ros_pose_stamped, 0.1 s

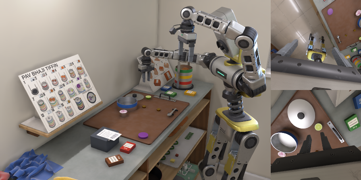R 402 -509 156, -1 -2 -100, -95 -30 1, 30. L 389 109 507, 0 0 -100, 0 -100 0, 110. Base. Camera 1001 1452 928, -24 -89 -38, -97 26 0
right_pose: {position: {x: 0.4018, y: -0.5092, z: 0.1561}, orientation: {x: 0.808, y: -0.590, z: 0.001, w: 0.009}}
right_gripper: {position: 0.0299}
left_pose: {position: {x: 0.3891, y: 0.1092, z: 0.5074}, orientation: {x: 1.000, y: 0.001, z: 0.001, w: 0.000}}
left_gripper: {position: 0.1100}
base: {forward: 0.0000, left: 0.0000, turn_left: 0.000}

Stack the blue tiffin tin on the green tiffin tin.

right_pose: {position: {x: 0.4449, y: -0.4866, z: 0.1311}, orientation: {x: 0.849, y: -0.528, z: 0.005, w: 0.004}}
left_pose: {position: {x: 0.3891, y: 0.1093, z: 0.5073}, orientation: {x: 1.000, y: 0.001, z: 0.000, w: 0.000}}
